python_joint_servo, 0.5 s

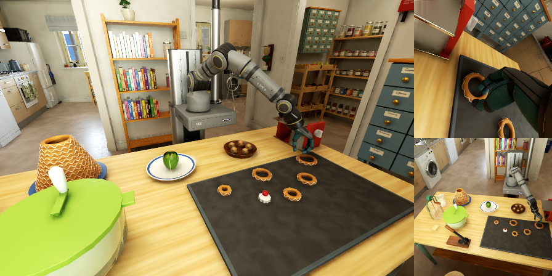R joints -3 56 31 79 -15 23 -27, 542 272 61, -6 -8 -99, 58 81 -10, 21, tips 12 22 105, 18 56 105, 3 56 105. Torso joints 581. Base. Camera 1023 -360 433, -84 36 -41, 39 92 -1
arm.servo_j([-0.052, 0.986, 0.535, 1.382, -0.258, 0.408, -0.468])
arm.gripper.move(0.021)
arm.move_thumb(0.012, 0.022, 0.105)
arm.move_index(0.018, 0.056, 0.105)
arm.move_middle(0.003, 0.056, 0.105)
torso.move(0.581)
base.move(0.000, 0.000, 0.000)

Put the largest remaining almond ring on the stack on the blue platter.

arm.servo_j([-0.069, 1.061, 0.511, 1.367, -0.276, 0.346, -0.485])
arm.move_thumb(0.012, 0.022, 0.104)
